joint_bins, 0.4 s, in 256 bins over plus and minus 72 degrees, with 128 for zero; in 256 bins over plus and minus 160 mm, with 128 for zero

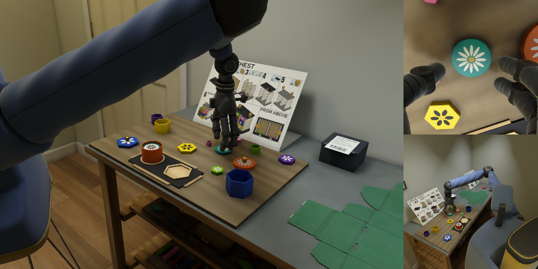R joints 122 17 -114 102 -69 27 -94, 732 22 61, -1 1 -100, -3 -100 -1, 65, tips 0 -44 177, 15 43 178, -15 43 178. Torso joints 429. Base. Camera 300 -876 545, 33 84 -42, 93 -36 2

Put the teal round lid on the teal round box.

127 128 128 126 128 128 129 110 128 128 128 128 128 128 128 128 128 128 128 128 128
